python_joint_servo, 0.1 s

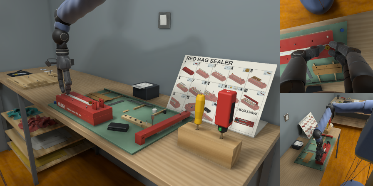R joints 77 5 -107 104 -75 -17 102, 535 152 98, 0 0 -100, 5 100 0, 15, tips 0 -19 176, 15 18 178, -15 17 178. Torso joints 899. Camera 261 -917 406, 54 79 -30, 82 -57 0
arm.servo_j([1.350, 0.088, -1.876, 1.822, -1.315, -0.295, 1.782])
arm.gripper.move(0.015)
arm.move_thumb(0.000, -0.019, 0.176)
arm.move_index(0.015, 0.018, 0.178)
arm.move_middle(-0.015, 0.017, 0.178)
torso.move(0.899)

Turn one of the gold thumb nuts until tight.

arm.servo_j([1.387, 0.073, -1.917, 1.819, -1.274, -0.261, 1.367])
arm.gripper.move(0.014)
arm.move_thumb(0.000, -0.020, 0.176)
arm.move_middle(-0.015, 0.018, 0.178)
